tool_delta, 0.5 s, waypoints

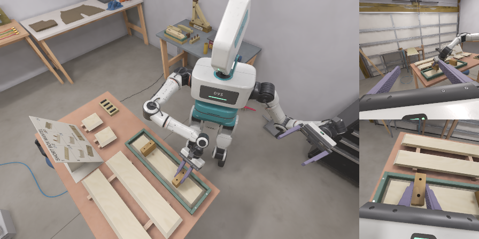R -21 908 270, -46 75 -48, -72 0 69, 33. L 483 675 322, -91 7 -41, -41 -1 91, 128. Base. Camera 1015, -2 81 59, 100 2 0

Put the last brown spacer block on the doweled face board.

R494500504500501500467 L500500500500500500500 B500500500
